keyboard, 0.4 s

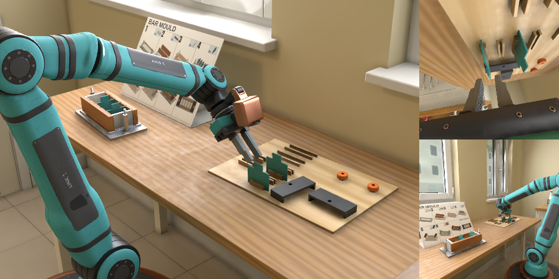R 90 688 1329, 51 68 -53, 73 0 69, 22. Camera 1561, -1 43 90, 100 3 0

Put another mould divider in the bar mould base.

> w1
